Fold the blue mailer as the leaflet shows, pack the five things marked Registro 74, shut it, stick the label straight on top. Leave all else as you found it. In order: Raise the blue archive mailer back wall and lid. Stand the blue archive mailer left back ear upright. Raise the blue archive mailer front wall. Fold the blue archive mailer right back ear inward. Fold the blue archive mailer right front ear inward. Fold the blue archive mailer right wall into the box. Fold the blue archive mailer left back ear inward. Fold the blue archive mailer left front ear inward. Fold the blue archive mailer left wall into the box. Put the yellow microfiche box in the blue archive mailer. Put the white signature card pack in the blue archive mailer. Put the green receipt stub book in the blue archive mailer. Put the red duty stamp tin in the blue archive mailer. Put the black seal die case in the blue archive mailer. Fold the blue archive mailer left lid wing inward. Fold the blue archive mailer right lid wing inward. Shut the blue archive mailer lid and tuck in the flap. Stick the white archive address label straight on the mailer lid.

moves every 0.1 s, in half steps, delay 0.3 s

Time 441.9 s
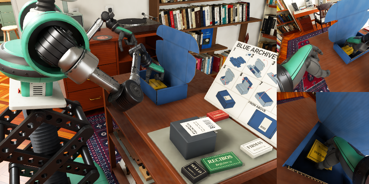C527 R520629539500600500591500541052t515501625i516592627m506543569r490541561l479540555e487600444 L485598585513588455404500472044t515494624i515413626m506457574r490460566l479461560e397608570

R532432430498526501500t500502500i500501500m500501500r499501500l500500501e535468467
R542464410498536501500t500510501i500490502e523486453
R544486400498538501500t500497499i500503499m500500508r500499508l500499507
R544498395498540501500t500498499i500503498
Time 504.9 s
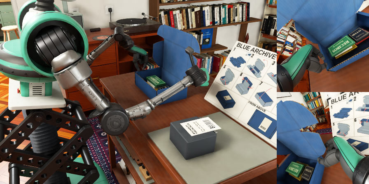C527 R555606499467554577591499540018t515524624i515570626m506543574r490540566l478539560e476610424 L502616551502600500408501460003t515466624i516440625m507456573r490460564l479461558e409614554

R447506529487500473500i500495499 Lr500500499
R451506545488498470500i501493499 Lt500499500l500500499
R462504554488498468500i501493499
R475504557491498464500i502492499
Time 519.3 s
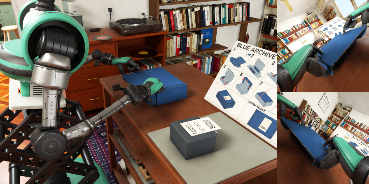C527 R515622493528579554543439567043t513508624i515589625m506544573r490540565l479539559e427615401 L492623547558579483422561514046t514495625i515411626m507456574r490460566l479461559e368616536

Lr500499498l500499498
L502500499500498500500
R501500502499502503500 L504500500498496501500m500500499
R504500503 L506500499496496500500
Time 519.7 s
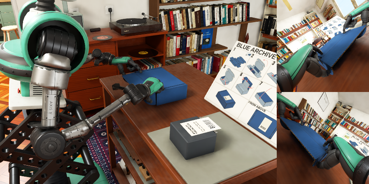C527 R515622493528580553543440567043t514508624i515589625m506544573r490540565l479539559e426616402 L492623547558580484421560514045t514494625i515411626m507456572r490460564l479461558e368616537

L506500499496496500500
R501502502
L502500499500498500500
hold
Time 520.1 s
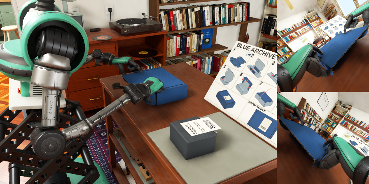C527 R516622493528580553545440567044t514507624i515588625m506544573r490540565l479539559e426616403 L493622547558580483421560511044t514494625i515412626m507456570r490459563l479460557e368617536

hold
R504504503503498496500 L505504502500502496500
R508506503506496495500 L508506503499504489500
R511506504510496493500 L510506506500504487500
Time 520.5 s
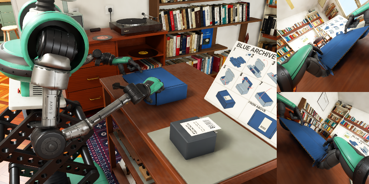C527 R516622493528580553544440567044t514507624i515588625m506544573r490540565l479539559e426616403 L493622547558580484421560510044t514494625i515413626m507456570r490459563l479460557e368617535

R511508504509496491500 L510506506500504487500
R511508504509496491500 L512506505500504487500
R511508504509496491500 L512506505500506487500
R513506503508496494500 L510506506500504491500
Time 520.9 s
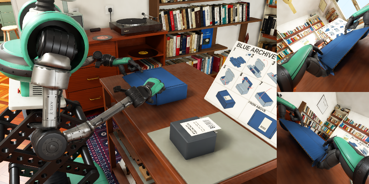C527 R517623494530576558540435565044t514507624i515588625m506544573r490540565l479539559e428615400 L494623548563575483426566512043t514493625i515413626m507456570r490459563l479460557e368616537

R513506503504498496500 L509504504499502494500
R512504505503498496500 L509504504500502496500
R512504505504498498500 L509502504
R507502501499492498500 L506502504504506498500
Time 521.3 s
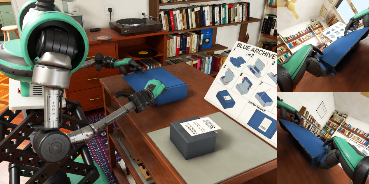C527 R519623494532571563534429562044t514507624i515589625m506544573r490540565l479539559e432614396 L496624549568570480431571515043t514493625i515412626m507456570r490459563l479460557e368616539

R504500496494488496500 L500500504507512501500
R501498493488484495500 L494498505511518504500
R498496492487482496500t500498500i500498500m500500501r500500501l500500501 L492496506513520507500
R497496495490488498500 L495498503509514504500i500502500
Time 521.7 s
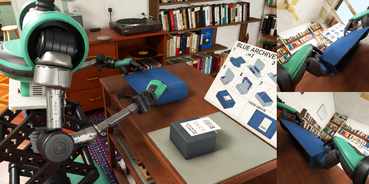C527 R520624495531570564530429563044t515507624i515589625m506544573r490540565l479539559e435614395 L497624549569569479433572518043t515493625i515412626m507456570r490459563l479460557e370616540

R498498496496494500500i500497500r500500501
Ri500496500
hold
Ri501496500 Lt500503500i500501500m500500504r500501503l500501503
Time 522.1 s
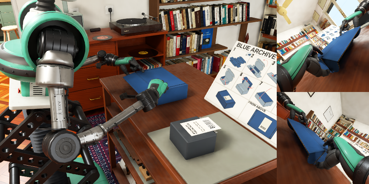C527 R520623493527574562522433570045t515507624i515590625m506544574r490540566l479539560e440612391 L496624550565573477434569530043t515492625i515411626m507456570r490459563l479460557e371615547

R499498503493502504500i501496500 L499498498502498508500
R497494504481506512500i501495501 L501494497505496524500
R498492505470510517500 L503490496508492534500i501502500
R501492506468514521500 L503488496510490538500i501503500
R503492505468514521500 L503490496508490538500i501503500
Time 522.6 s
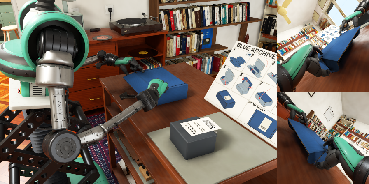C527 R520623493526575561523434572045t515506624i515589625m506544574r490540566l479539560e441612391 L496624550564574477433567530045t515493625i514411625m507456573r491460565l479461559e371615548

R503494505467512523500i501496500 L504492498508490538500
R504496507465512524500 L506492499506490539500
R504496507465512524500 L506492499506490539500
R503498505468512525500 L505492497503488541500i501504501
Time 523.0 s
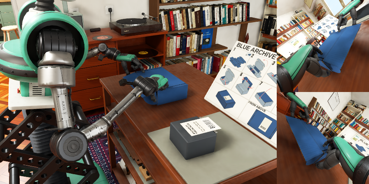C527 R519621494521588543536452580045t515506624i515588626m506544574r490540566l479539560e446613395 L495621549545588485417548529045t515494625i514411625m507456574r490460566l479461560e375614555

R503498505471514528500 L505494497500486540500
R504500507472518529500i499496501 L507496496497482539500i500505501
R502500508477522529500 L507498496494480537500
R502502508481524529500i498496501 L507500496490476534500i499506500
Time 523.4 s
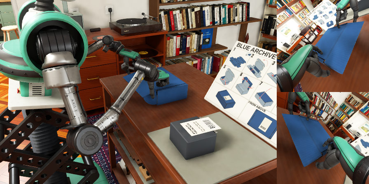C527 R518618494509597523548476584045t515506624i516588625m506544574r490540566l479539560e457614403 L495619549523597491406524523046t515494625i515410625m507456574r490460566l479461560e387613560

R502504508486528529500 L506502495488474530500
R502506508492530529500i497497500 L506504495487470524500
R501510506496534524500 L506506495485468519500i498506500
R498512505503536519500 L504510494485466510500
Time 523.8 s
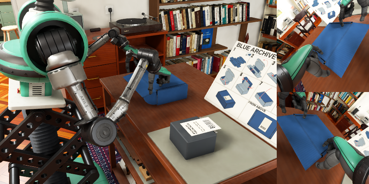C527 R518616495493599510562497578044t515506624i517587626m506544574r490540566l479539560e466614413 L495616548502599488400503509046t515494625i517411626m507456574r490460566l479461560e399612562

R498516505508536512500i497500499e466516517 L504512494486464503500
R496520504509532500500 L501516493494468492500
R493524504508524485500i496501499 L498520492505476482500i497504501
R492526502507514474500i496502500 L496524493513486476500i497502501
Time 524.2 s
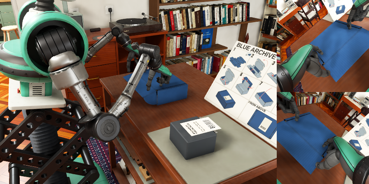C527 R517614497481597513578507563044t515506624i516585626m506544574r490540566l479539560e467615419 L496615546496597477401493487045t515494625i516413625m507456574r490460566l479461560e404613559

R496524500504506480500 L497522495510494484500i497501500
Ri497503500 Li497500500
R504516500i498503500
Ri498504500 Li498500500
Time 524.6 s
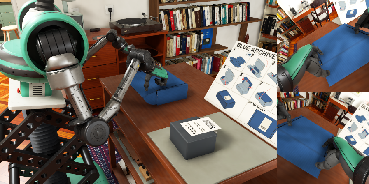C527 R516616498496597525587491548043t515506624i515585625m506544574r490540566l479539560e455618415 L497616544515597480405509470043t515494625i515415626m507456574r490460566l479461560e394617553

R504502503500500500500i498505500 L504504503500500500500
Li498499499
R504502503i499504500 Li498498499
Rt500501500i501499500 Li500497499
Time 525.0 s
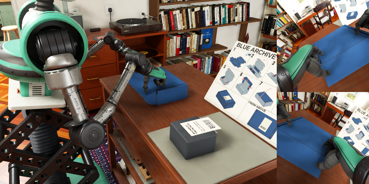C527 R516616498498597526587489548044t515506624i514585625m506544574r490540566l479539560e455618415 L497617544517597481405511470044t515495625i515415626m507456574r490460566l479461560e393617553

Ri502498500 Lt500498500
R498508501501500497500t500502500 L499508498501500497500t500498499
R498518501503500492500i502498500 L496518497504500491500i502499500
R497524499506498481500 L496526497509502482500i502500501
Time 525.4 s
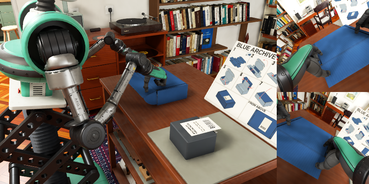C527 R516616498499597526587488548047t515505624i513590625m506544574r490540566l479539560e455618415 L497617544517597481405511470045t515495625i513414625m507456574r490460566l479461560e393617553

R498528501512498474500 L499528498511502472500t500498500
R499526503511498477500 L502526499510502475500t500499500
Ri501498501 L502522499504500487500
R502516504501500497500
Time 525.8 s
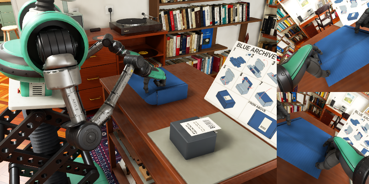C527 R516617498506596529586481547046t516506624i514589625m506544574r490540566l479539560e451618412 L497618544524596484406519470045t516494624i514411625m507456574r490460566l479461560e388617552

Ri502497501 Li501502501
Lt500500501i501503501
L504514500499502503500
Ri501496500 L504510500i501503500
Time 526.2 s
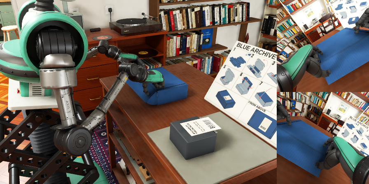C527 R516619498517593534583468546045t516506624i515589625m506544574r490540566l479539560e445618407 L497619544536593489410531471045t516493624i515411625m507456574r490460566l479461560e380617549

L504490496498502505500
L508468489498504510500t499500500
L537464488500506518500
Rt500501501 L566478489500508527500t499501500i500499500
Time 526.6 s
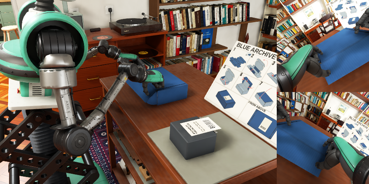C527 R517619498517593534583468545045t516506624i515589625m506544574r490540566l479539560e445618407 L497619544536593489409532472045t517494625i515411626m507456574r490460566l479461560e380617549

L587488490500510531500i499498500
L591490490499510534500
Rt499502500i500496501 L589490491501510533500e638452512
L589490489500510531500t500499500e626434524
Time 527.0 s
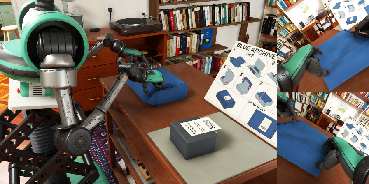C527 R517619498517593534583468545046t516505624i515588625m506544574r490540566l479539560e445618407 L503614542525596487406521474044t516494625i516414626m507456574r490460566l479461560e396617552

L589490489500510531500t500498500i500502500m500500498r500500499l500500499e616418532
L588494492500510531500t500499500i500499500m499500500r499500500l501500500e609408526
L580502494501508529500t499498500i500501500m500500499r500500499l500500499e594408514
L566514494500506522500t499502500i500499500m500500501r500500501l500500501e572422505
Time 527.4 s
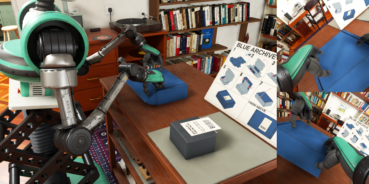C527 R517619498517593534583468546046t516505625i515588626m506544574r490540566l479539560e445618407 L520612540500599486402498481045t515494625i515412626m507456574r490460566l479461560e424608556

L533536495500502509500e524470504
Ri501496500 L501554493500500496500t500502500
Rt500503499 L488546495
hold
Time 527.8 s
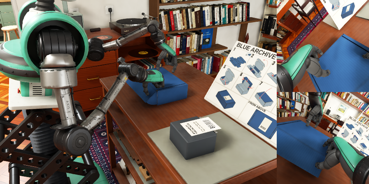C527 R517619498517592534583468546046t515505625i515588626m506544574r490540566l479539560e445618407 L536613538477597487404476488044t515494625i515412626m506456574r490460566l478461559e445588559

L498512501i500499500
Lt500498500i500502500m500500499r500500498l501500498
Rt501504501 Lm500500498
R493506499499498503500t501501501i501499501 Lt501498500m500500497r500500497l501500498
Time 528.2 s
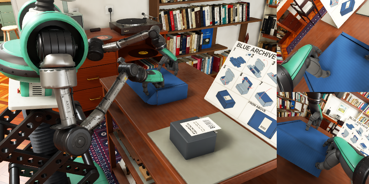C527 R517619498517592534583468546046t516505624i515588625m506544574r490540566l479539560e445618407 L535618537480597487403479487047t514496624i515411626m506456574r490460566l478461560e442591559

R479492495 Lt501497500r500499498l500499498
R471482501502494495500t501497501i501501501 Lm500500498
R472482516509486482500t501495500i500503500 Li500502500
R474490529513482473500t500493500i499507499
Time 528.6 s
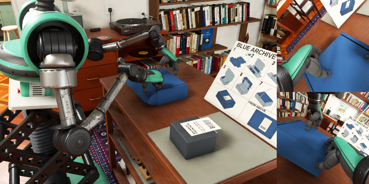C527 R516619498517593534583468546046t516506624i515589626m506544574r490540566l479539560e444618406 L535618537480597487403478487048t514497624i515411626m506456572r490460564l479461558e442591559

R474492533515480472500t499494500i499506499 Lt500495501
R474494533515480472500t498492500i499507500
R476494532515480472500t499494500i500505500 Li501503500r500500499
R476496532514480471500t500495499i500504499
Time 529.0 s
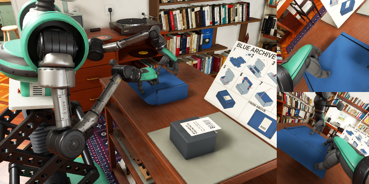C527 R510615502525588541574455551053t517500625i515593626m506544574r490540566l479539560e440617402 L535619537480597487403478487048t515497624i515412626m506456570r490459563l479460557e442591559

R476496532516480470500t501496499i500502499
R477496534517480471500t501495498i500507498 Li500502500
R478496533515480472500t501496499
R487508531514484475500t501497499i500507498
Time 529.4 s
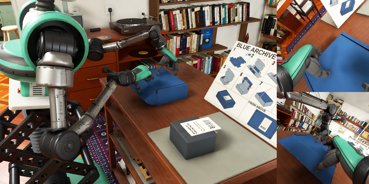C527 R506613509535577553556437555064t514491624i515596626m506544574r490540566l479539560e438615398 L535618537480597487403478487047t515497624i515412625m506456570r490459562l479460557e442591559

R499526525511488481500
R512536519506492490500t502501500
R521534514t502502501
R524530513t503504501
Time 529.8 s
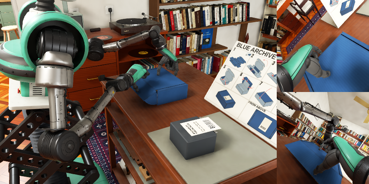C527 R502613515541564565535423553074t514485622i515604624m506544574r490540566l479539560e438614396 L535618537480597487403478487047t515497624i515412625m506456570r490459562l479460557e442591559

R527528513t502505502
R529526514t501506502
R532522515t500507502
R532518515t499508502
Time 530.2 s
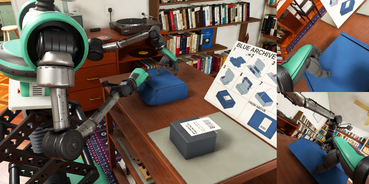C527 R505618517540563566533422554074t516485622i515604624m506544574r490540566l479539560e440614397 L535618537480597487403478487047t514496625i515412625m506456570r490459562l479460557e442591559

R534514514t499509502
R531510513t498509502
R527506513 L498512501
R521502512t497506501 L496512500
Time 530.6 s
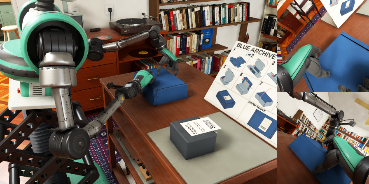C527 R510621520540563566533423554073t517486622i515604624m506544574r490540566l479539560e445615399 L535618537480597487403478487047t514496625i515412625m506456570r490459562l479460557e442591559

R521502510t497505500 L493512499
R518502509t496506500
Rt494506501
Rt493508502
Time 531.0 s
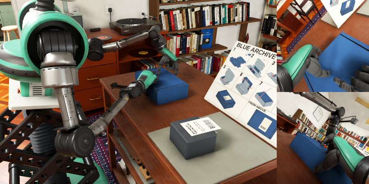C527 R513622521540563566534423554072t518487623i515604624m506544574r490540566l479539560e448616401 L534618537480597488403478487047t514495625i514409625m506456570r490459562l479460557e442591559

Rt492508502
Rt492510502
Rt491510502
Rt491509501
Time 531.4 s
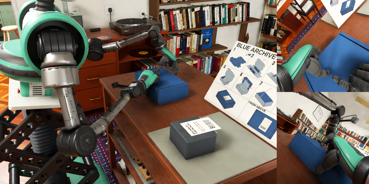C527 R514622522540564566534423554075t518484621i515604624m506544574r490540566l479539560e450616401 L534618537480597488403478487046t513493625i513407625m506456570r490459562l479460557e442591560

Rt490508501
hold
Rt490509501
R513502504 L496514496e491504509
R516502505t489509501 L494514496e489502514
R517502507 L493514495e487502515
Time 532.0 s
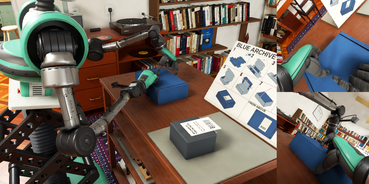C527 R514622522539564566534423554073t517486622i515604624m506544574r490540566l479539560e449616401 L534618537480597488403478487046t513493625i513407625m506456570r490459562l479460557e442591559

R516502505t488509501 Le490504512
hold
R515504504504500494500t488510501
Rt487510501
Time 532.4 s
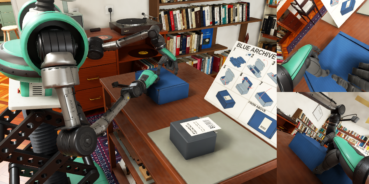C527 R514622522539564566535423554074t517485622i515604624m506544574r490540566l479539560e450616402 L534618537480597488403478487046t513492625i513405624m506456570r490459562l479460557e442590561

hold
hold
Rt486510501
hold
